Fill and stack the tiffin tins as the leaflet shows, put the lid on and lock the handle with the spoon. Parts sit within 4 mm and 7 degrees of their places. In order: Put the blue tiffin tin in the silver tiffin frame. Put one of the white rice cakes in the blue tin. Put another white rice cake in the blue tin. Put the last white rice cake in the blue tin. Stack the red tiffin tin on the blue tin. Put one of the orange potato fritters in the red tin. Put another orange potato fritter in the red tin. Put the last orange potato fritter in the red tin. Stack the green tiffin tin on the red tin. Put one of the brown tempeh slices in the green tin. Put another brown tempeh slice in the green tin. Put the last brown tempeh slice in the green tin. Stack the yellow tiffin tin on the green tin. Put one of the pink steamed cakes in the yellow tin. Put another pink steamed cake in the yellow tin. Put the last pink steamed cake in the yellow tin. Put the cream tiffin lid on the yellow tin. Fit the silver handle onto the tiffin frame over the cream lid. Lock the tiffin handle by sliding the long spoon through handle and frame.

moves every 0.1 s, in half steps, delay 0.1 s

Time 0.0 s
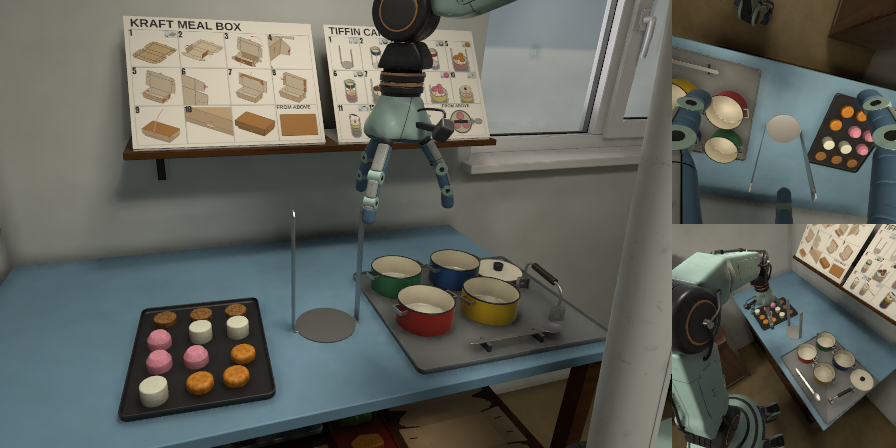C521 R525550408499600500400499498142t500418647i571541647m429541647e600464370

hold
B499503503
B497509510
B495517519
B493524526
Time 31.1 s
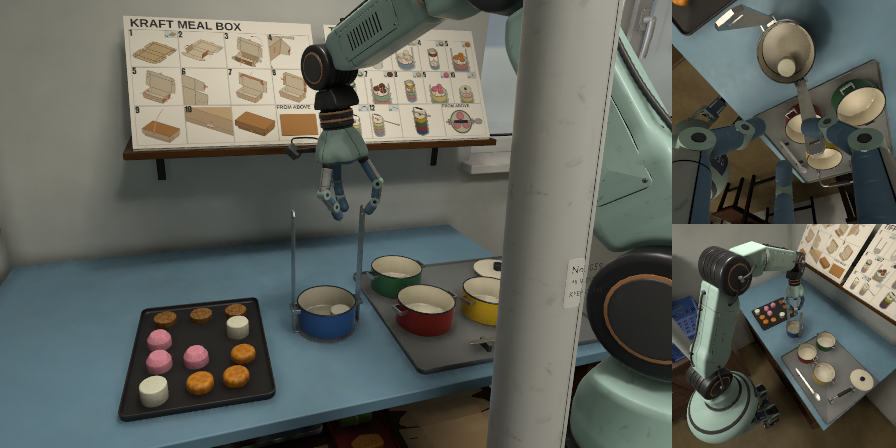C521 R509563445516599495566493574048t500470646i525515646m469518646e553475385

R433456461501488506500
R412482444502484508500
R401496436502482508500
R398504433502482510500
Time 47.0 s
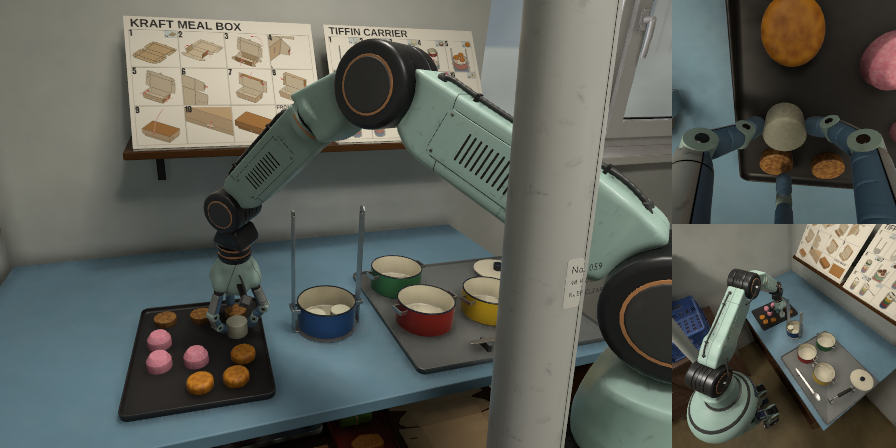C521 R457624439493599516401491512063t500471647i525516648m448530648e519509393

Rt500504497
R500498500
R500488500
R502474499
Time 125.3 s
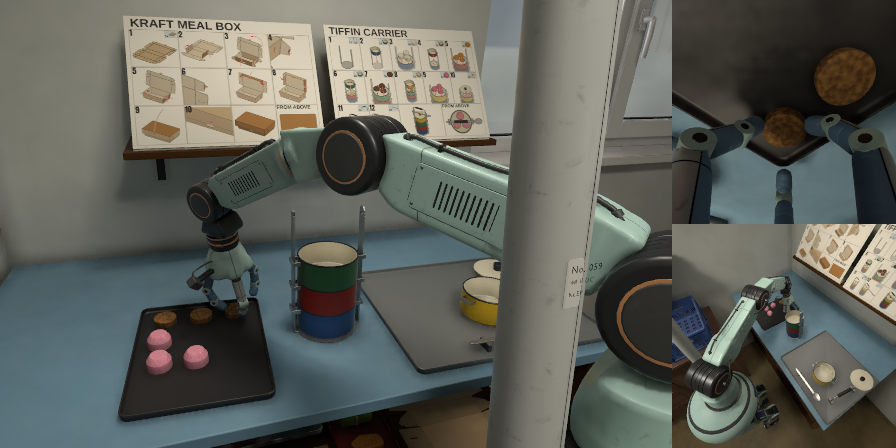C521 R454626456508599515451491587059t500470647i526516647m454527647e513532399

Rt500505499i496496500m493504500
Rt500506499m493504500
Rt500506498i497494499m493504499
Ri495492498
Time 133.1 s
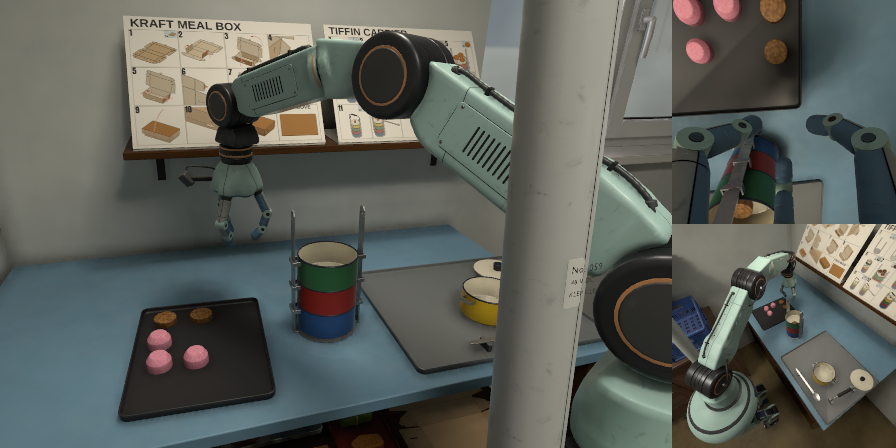C521 R452590454494600506527496596049t500468647i528516647m472516646e521511397

R431590484506480508500
R434586487508482507500
R449566491505486506500
R466544494504490505500
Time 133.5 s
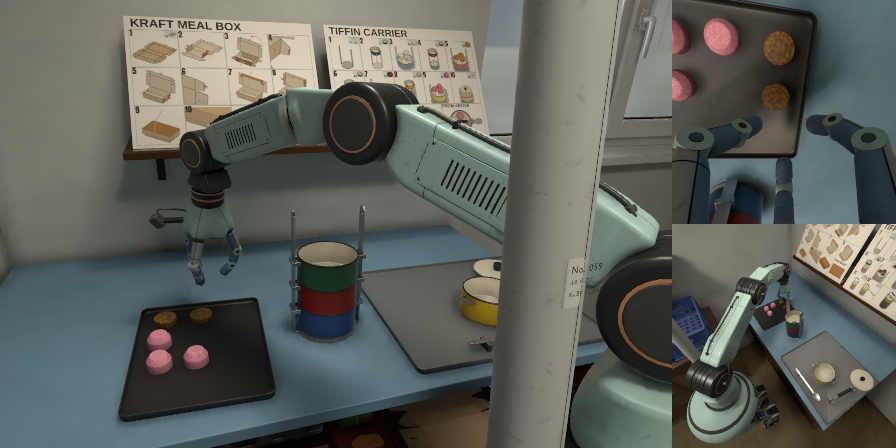C521 R438608451488599510514492599049t500468647i528516647m472516646e513526396

R486522498
hold
hold
hold
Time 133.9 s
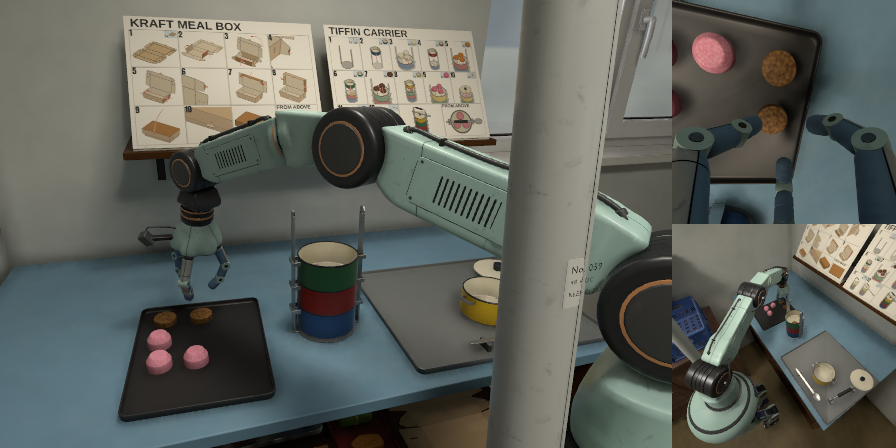C521 R435612450487599511511491599049t500468647i528516647m472516646e512528396

R499514498t500494500i505503500m495503500
R499526498
R499536498499500503500i504502500
R500538500
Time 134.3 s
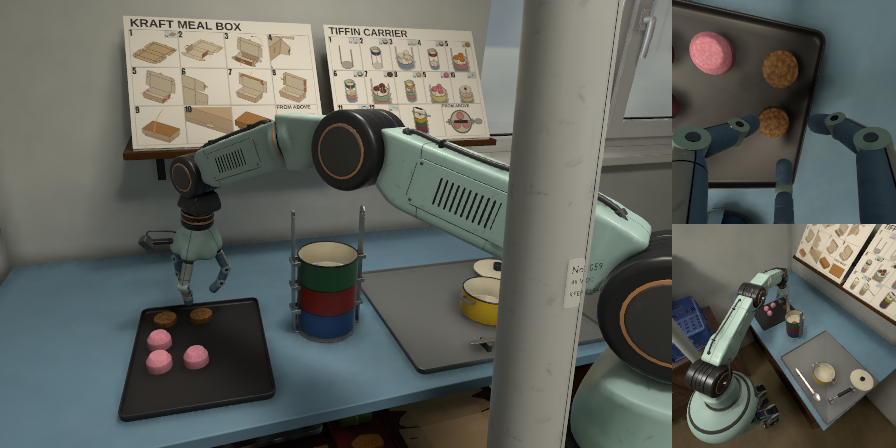C521 R434616450486599510511491599058t500463647i532519647m468518647e512530396

R500538500
R500536500
R500530500
R501524502
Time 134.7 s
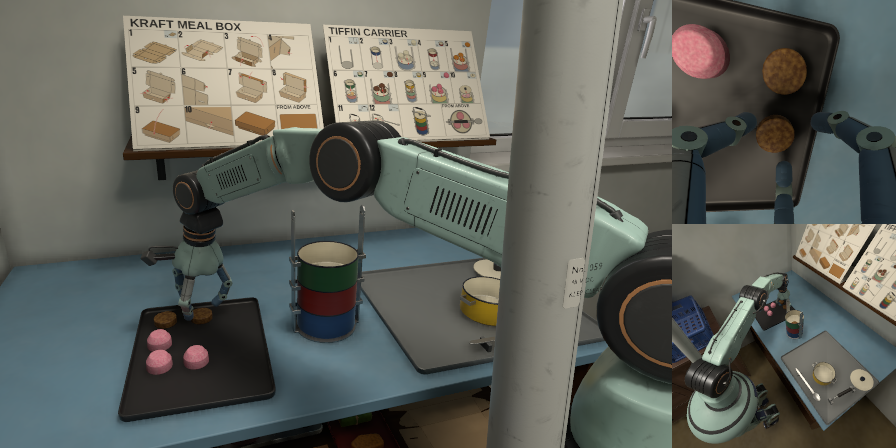C521 R434624450485598510512492599060t500462647i533519647m467519647e511534397

R501514502
hold
hold
Rt500507500i506504500m504498500
Ri507504501m503498501
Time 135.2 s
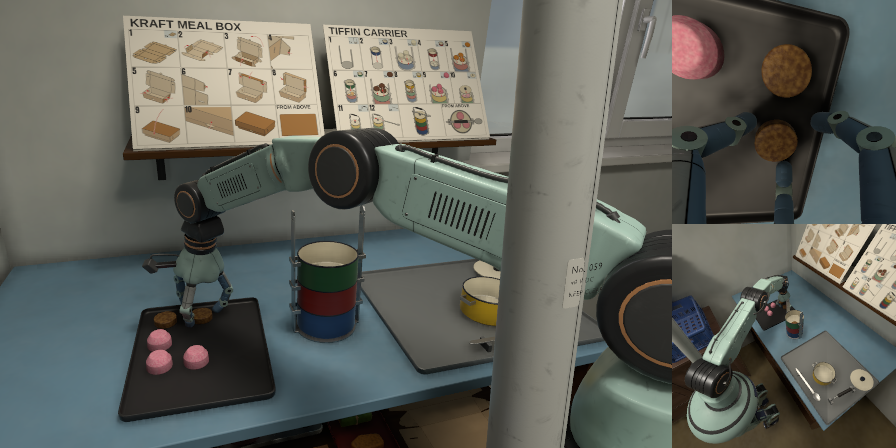C521 R434626450485598510512491599060t500462647i533519647m467519647e511536397

Rt500507500i507504501m503498501
Rt500505500i507504501m504498501
Ri507504500m505497500
Ri507504500m505497500
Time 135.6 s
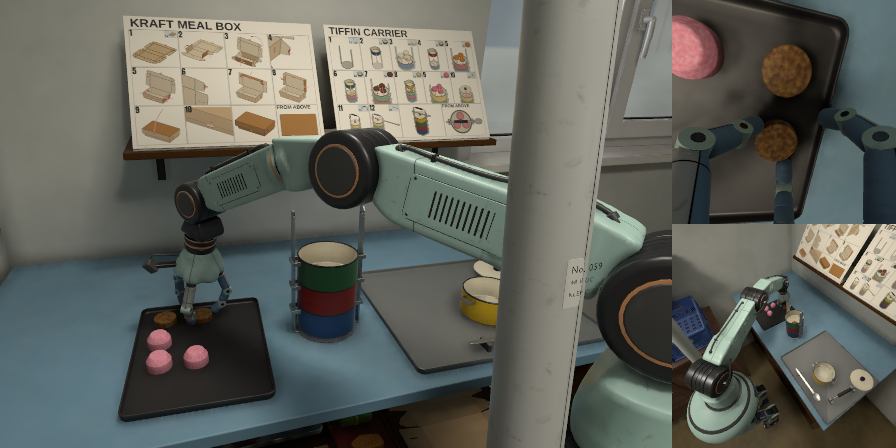C521 R434626450485598510512491599058t500470647i541524648m471517648e511536397

Rt500502500i507504500m505496499
Rt500503499i507504500m505496499
Rt500505499i507504500
Rt500506498i507504499
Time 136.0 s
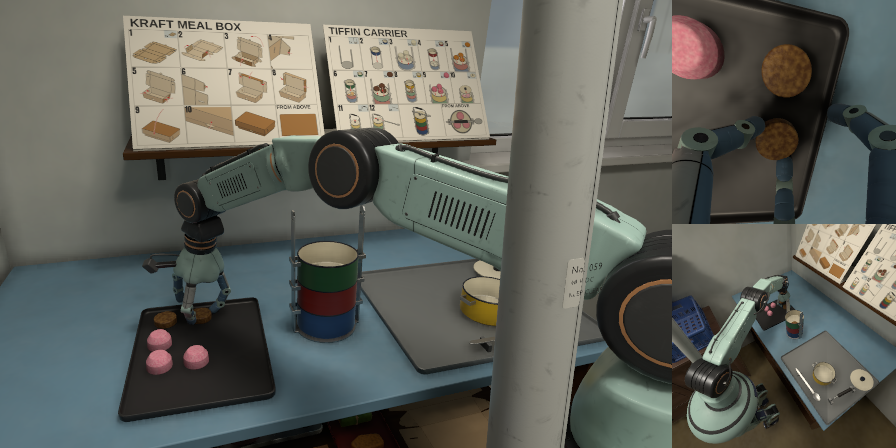C521 R434626450485598510512491599062t500471647i549528648m474516648e511536397

Rt500506498i506503499
hold
R500498500
R500488500
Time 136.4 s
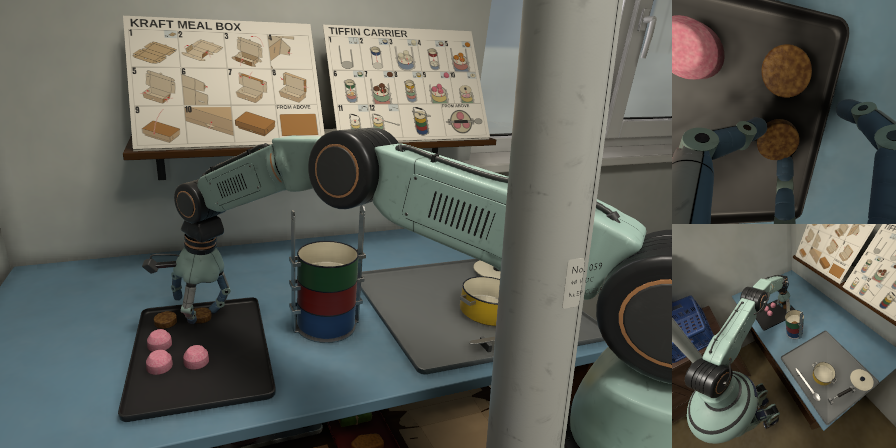C521 R434626450485598510512491599065t500473646i555532647m474516648e511535397

R501474497
R507452497499496498500
R514432496499492498500
R526412494499480498500
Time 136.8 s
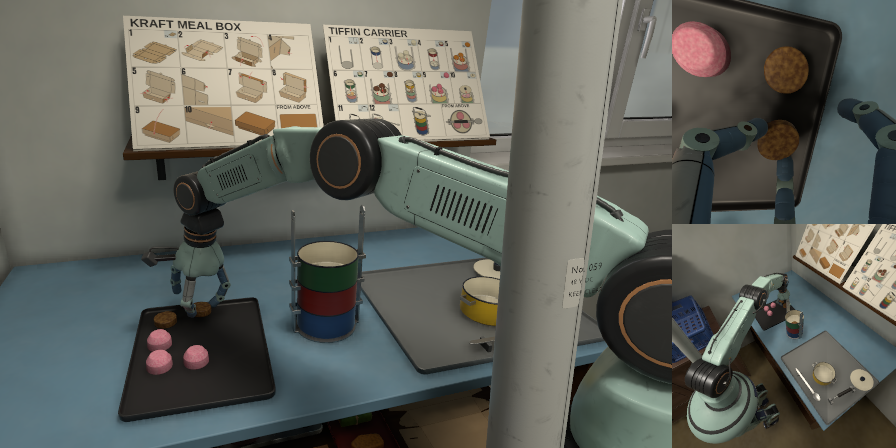C521 R435618450486598510509491599065t500474646i556532647m474516648e513527396

R540404492500466496500
R552398493499456494500
R558396492497448493500
R560394492497446493500
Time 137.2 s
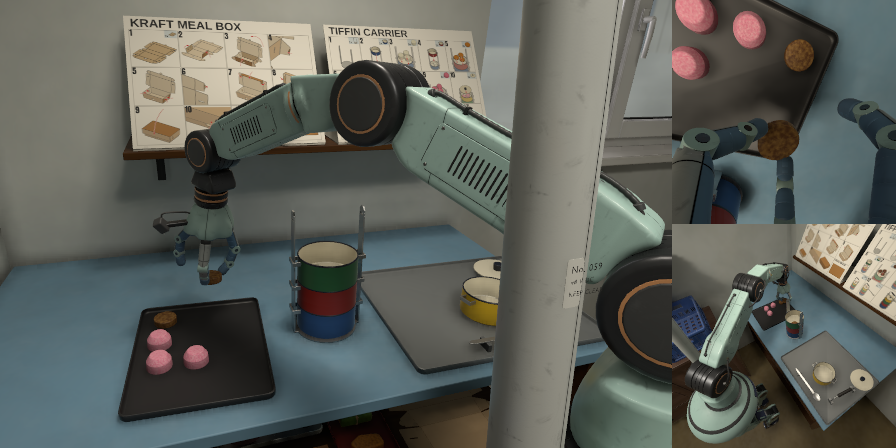C521 R445597448486599506483491598065t500474646i556532647m474516648e521508395

R562396491497446495500
R562396491497446495500
R560396492496444495500
R563398492496444495500
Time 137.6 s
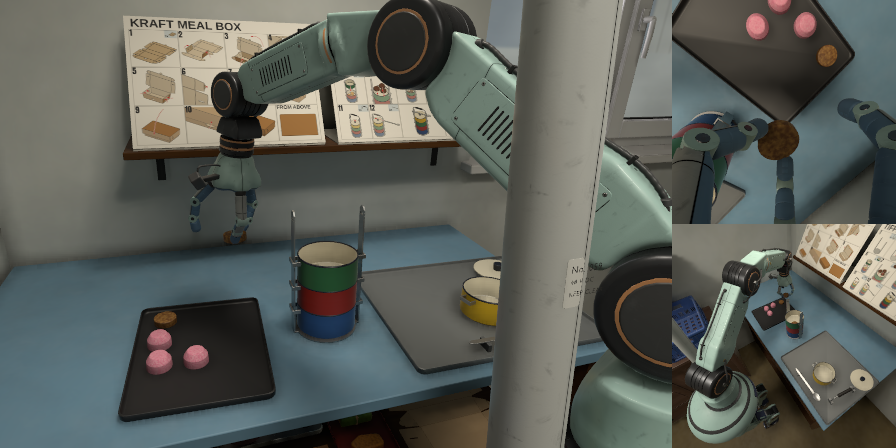C521 R458575446488599500444493583065t500474646i556532647m474516648e532492392

R565404492496446497500
R576424488496446500500
R589446487496444500500
R600474486496446500500
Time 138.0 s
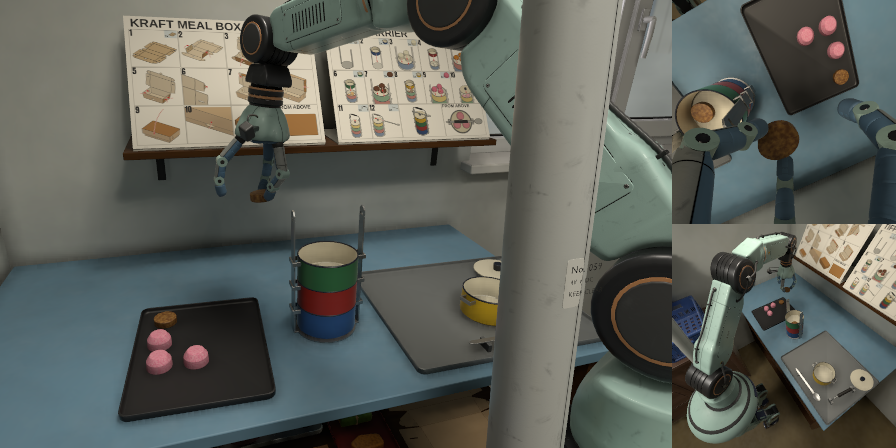C521 R474556444490599494416494553065t500474646i556532647m474516648e544481388

R598496487496452500500
R579502489496464500500
R552502493497476499500
R525502497
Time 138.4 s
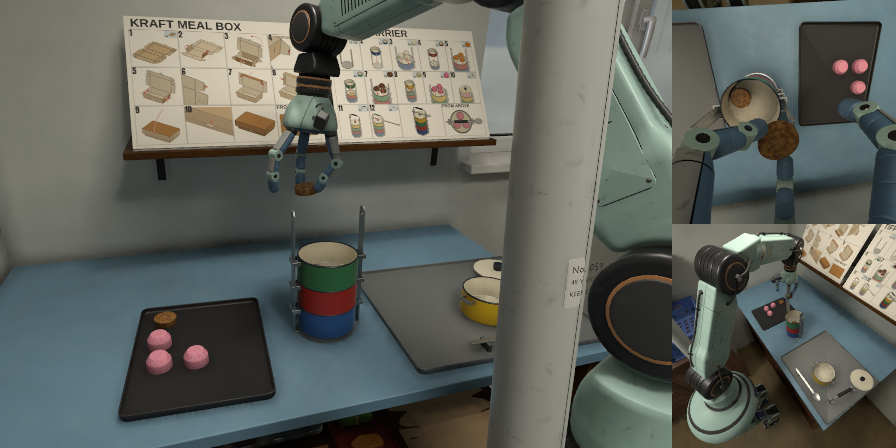C521 R493555442491599489403494525065t500474646i556532647m474516648e554474384

R508502498499496498500
hold
hold
R500524500
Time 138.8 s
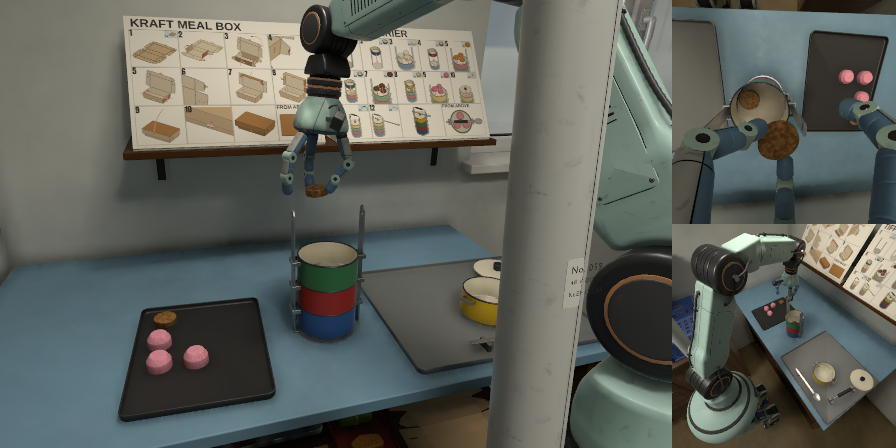C521 R495555441493599488402495521065t500474646i556532647m474516648e554474384

R500548500
R501570502
R503582501
R503588501498500501500
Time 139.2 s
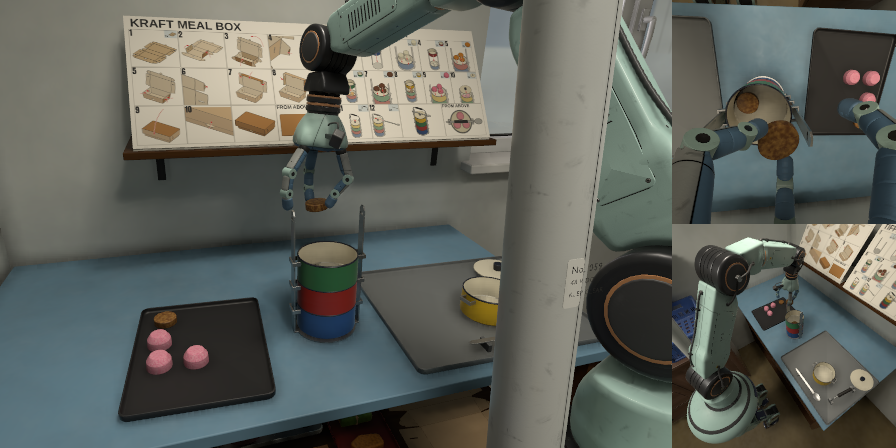C521 R495567442493599488402496522065t500474646i556532647m474516648e552476387

R502588499
R502582499500500500500
R502574499
R501564497
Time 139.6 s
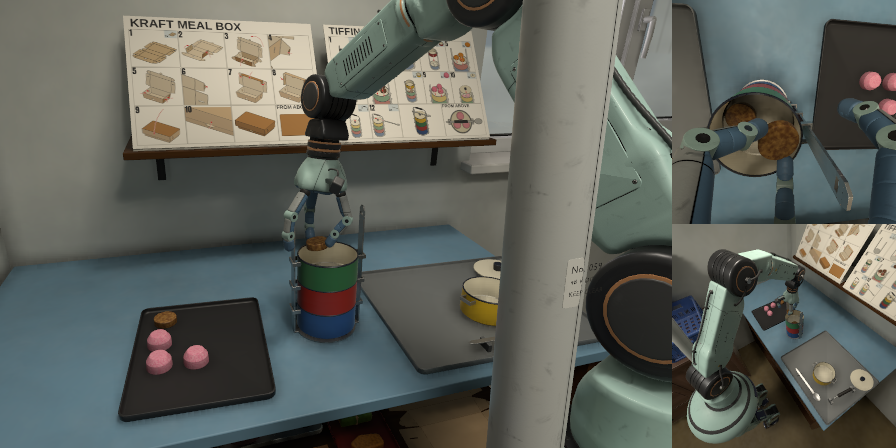C521 R495585442493599487402496521065t500474646i556532647m474516648e548482392

R499550498
R499540498
R497532499
R499524498
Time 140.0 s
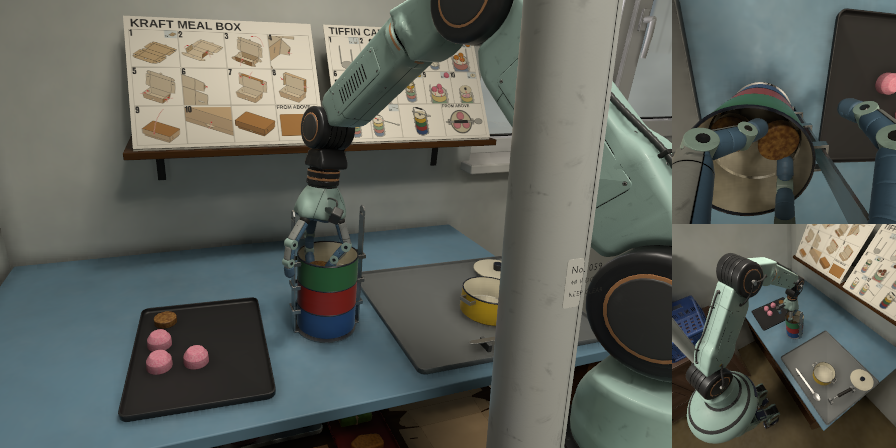C521 R495596441493599487402496521065t500474646i556532647m474516648e546485395

R499516498
hold
R500502500
hold
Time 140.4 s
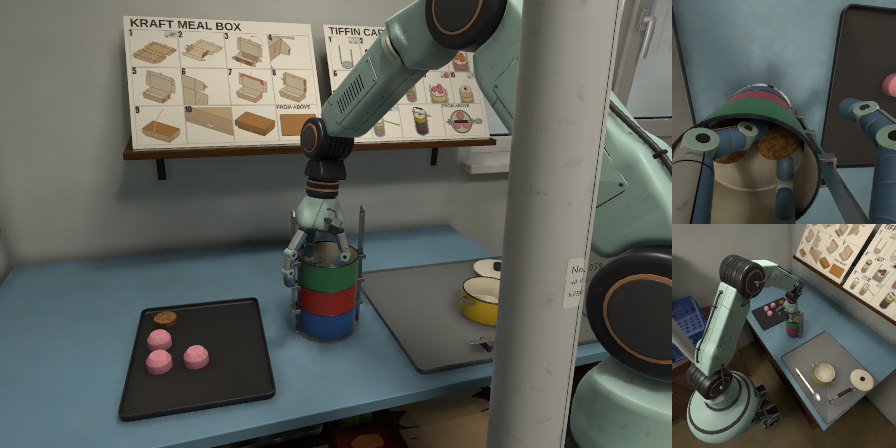C521 R495598441493599488402496521064t500474646i556532647m475516648e545486395

hold
Rt500494500i501501500m497502500
Rm495503500
hold
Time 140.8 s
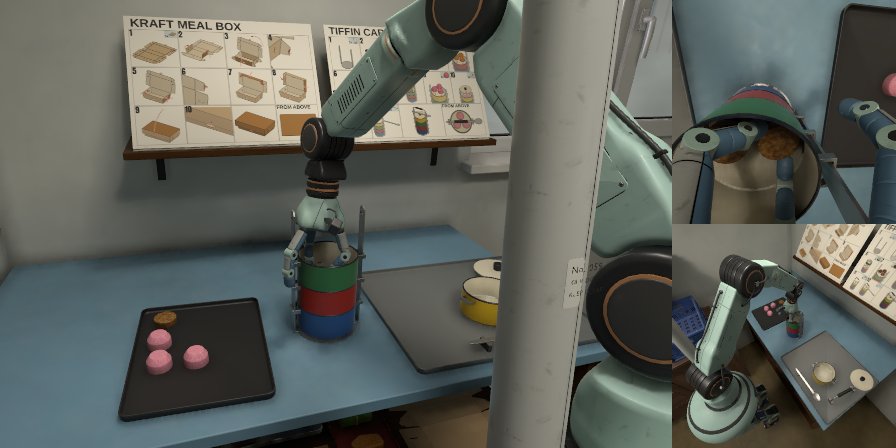C521 R495599441493599488402495521067t500472646i556532647m474516648e545486395

Rt500497500m498501500
Rt500501500m500499500
Rm502498499
Rm503498499
Rm501499499
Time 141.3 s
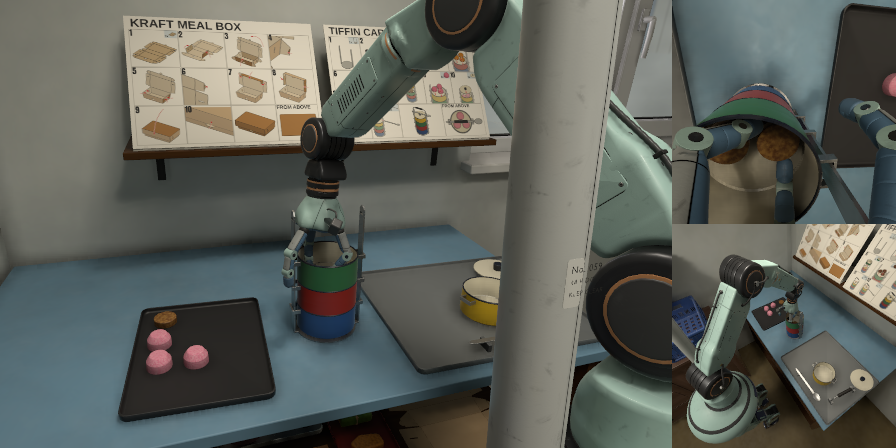C521 R495599441493599488402495521070t500469646i557533647m472517647e545486395

hold
Rt500499500m499500500
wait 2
R500482500t500498501i491495500m499500500
R500460500
R500430500i491495500
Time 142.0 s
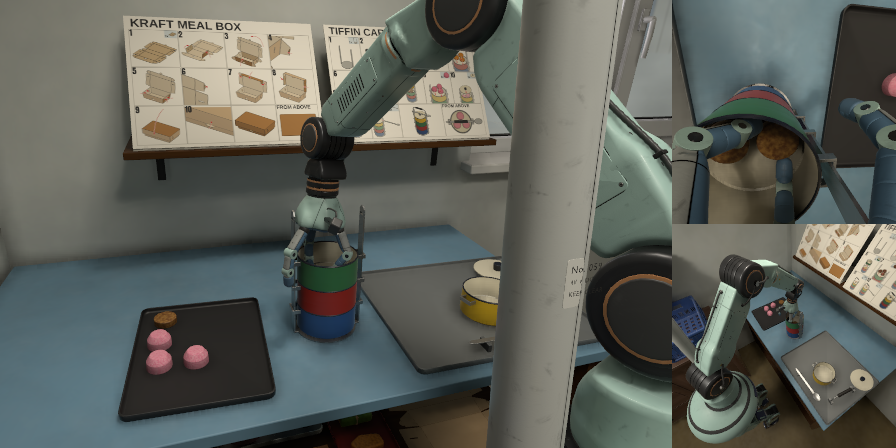C521 R495596441493599488402495521068t500468646i553531647m472516647e546484394

R500406500i491495500
R500390500i490494500
R500386500i490494500
R491392504i490494500
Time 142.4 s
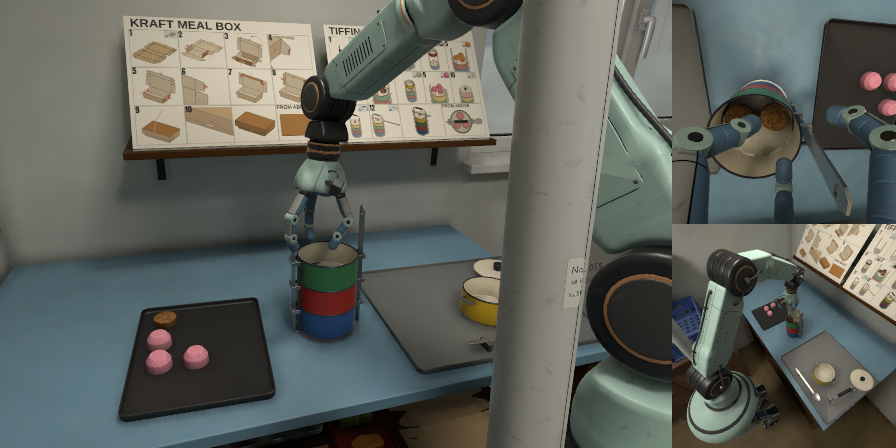C521 R495575441492599488402495521061t500467647i542524647m471517647e551477387

R478406510502498499500i490494500
R454434524507498501500t500502499i498499499m503499499
R429464533510496502500t500507498i494497498m508495497
R410488543512496503500t500500499i496498500m499500500
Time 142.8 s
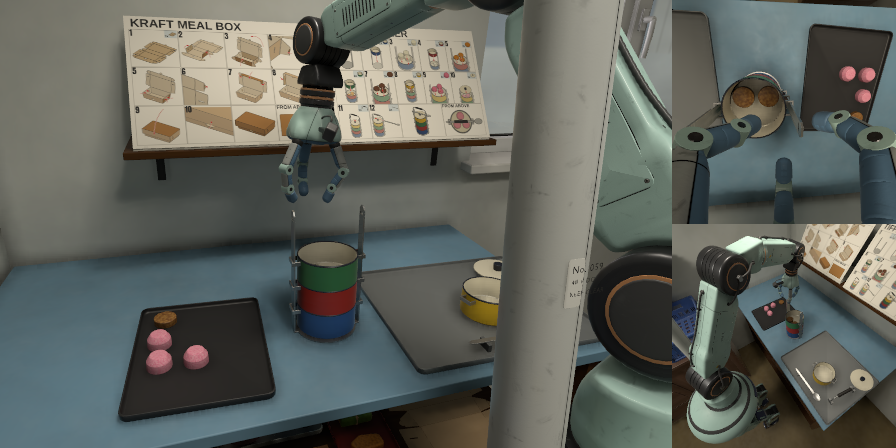C521 R488557444492599491402494520053t500468647i534519647m472516646e548478387

R396502547515496504500t500498500
R400520536515494504500t500496501m496503502
R406538522515494504500
R413560508518496505500
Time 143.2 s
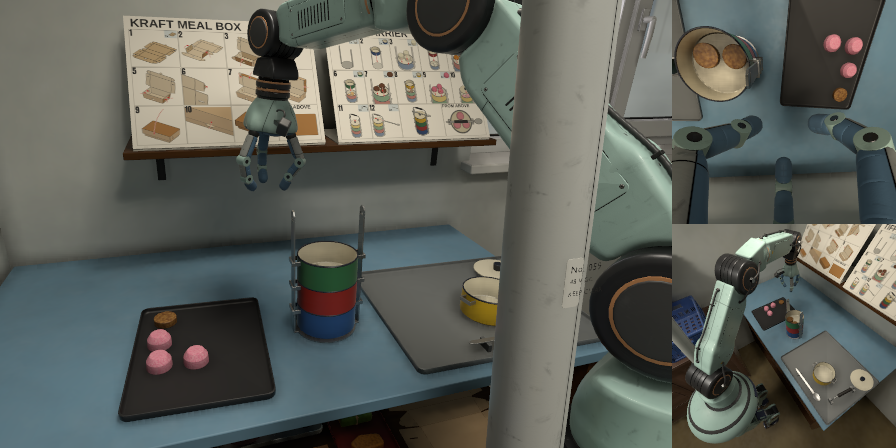C521 R467559453490600501402490515051t500467646i530517647m472516647e534492393

R420580494518496505500
R422590486518494505500
R423592483517494503500
R423594483517496503500
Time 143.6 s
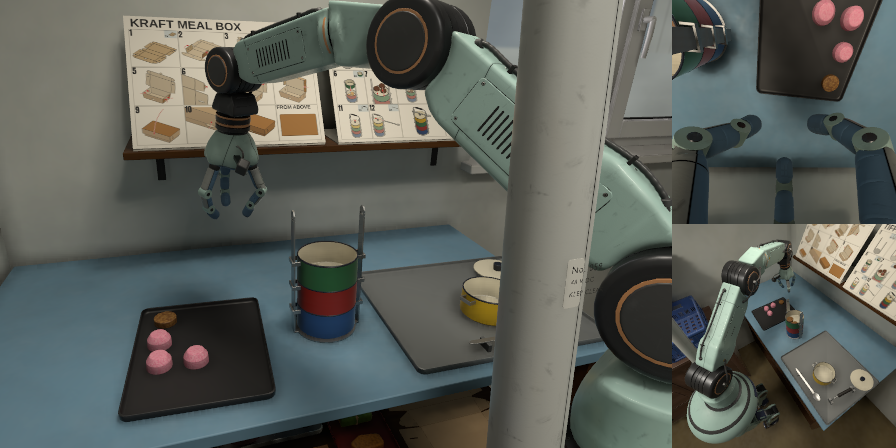C521 R449575451488598512401486510051t500467646i529517647m472517647e524501392

R425592482518496505500
R425594482517496503500
R425592482517496503500
R427590481515494504500
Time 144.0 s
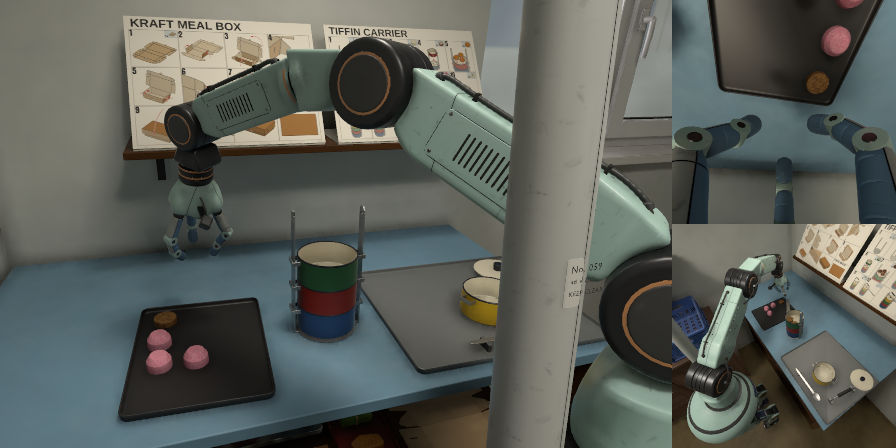C521 R433595448486596524401484506051t500467646i529517647m472517647e513515389

R434584482515494504500
R450566488512496503500
R465542492508498503500
R483522497
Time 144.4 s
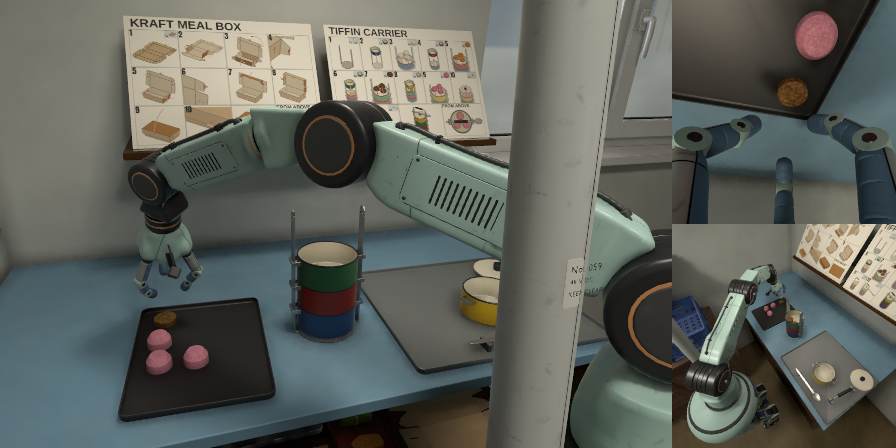C521 R421610445483593532402482501051t500467646i529517647m472517647e505529386

R495508498503500501500
hold
hold
R501514502t500495500i504502499m495502499
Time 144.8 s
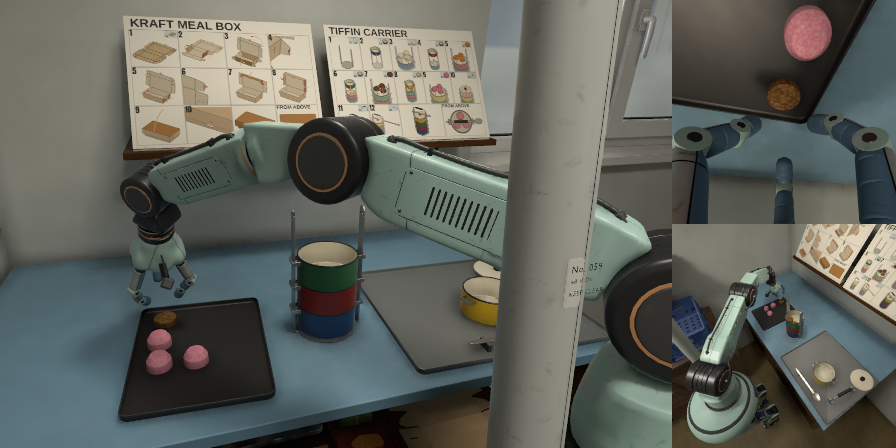C521 R419611444483593533402481501051t500467646i529517647m472517647e505530386

R499526503
R498536501i503502500m496502500
R498536501
R499538503
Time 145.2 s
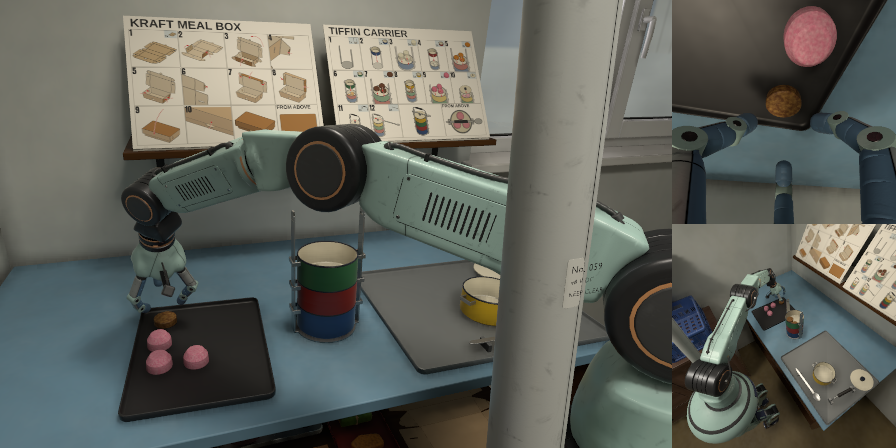C521 R419617444483593533402482501060t500462647i533519646m467519647e504535386

R500534504
R499530503
R499524503
hold
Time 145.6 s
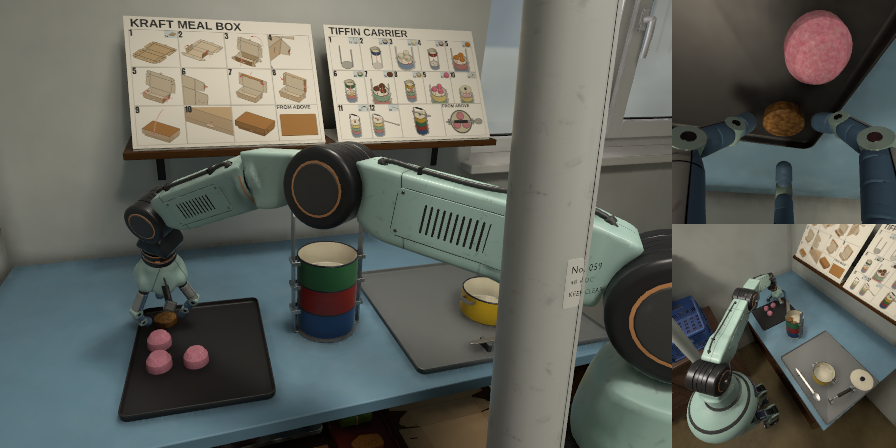C521 R419624445483593533402482501060t500462647i533519647m467519647e503540387

hold
R500500500
hold
Rt500506500i496497500m494504500
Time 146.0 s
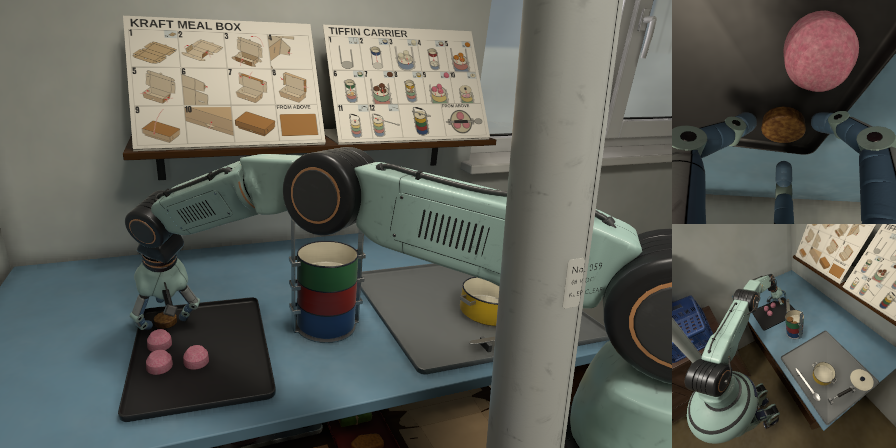C521 R419625445483593533402481501060t500462647i533519647m467519647e503541387

Ri496498501m493504501
Rt500506501i496498501m493504501
Rt500506500i496498500m493504500
Rt500504500i495497500m493504500
